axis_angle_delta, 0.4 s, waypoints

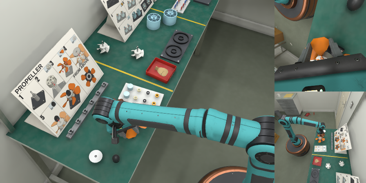R 659 56 873, -34 -24 -91, 69 59 -41, 51. Camera 395 512 1920, 27 -52 -81, -87 -49 2

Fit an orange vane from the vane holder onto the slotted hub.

position: 0.0 -0.1 0.1; rotation: 0.88 0.45 -0.16 0.1; gripper: 4.1
